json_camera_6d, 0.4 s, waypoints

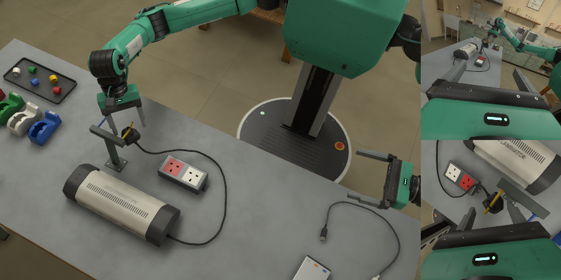R -235 -39 1179, 16 76 63, -95 29 -11, 74. L 364 83 1007, -94 -26 21, 32 -85 41, 110. Camera 1141, 4 -54 -84
{"right": {"position": [-0.235, -0.039, 1.179], "rotation": [0.263, 0.580, -0.771, -0.952, 0.287, -0.108], "gripper": 0.074}, "left": {"position": [0.364, 0.083, 1.007], "rotation": [-0.074, -0.452, -0.889, 0.324, -0.854, 0.407], "gripper": 0.110}}

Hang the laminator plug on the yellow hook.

{"right": {"position": [-0.234, -0.099, 1.156], "rotation": [0.262, 0.580, -0.771, -0.952, 0.287, -0.108], "gripper": 0.105}, "left": {"position": [0.364, 0.083, 1.007], "rotation": [-0.073, -0.453, -0.889, 0.323, -0.854, 0.408], "gripper": 0.110}}
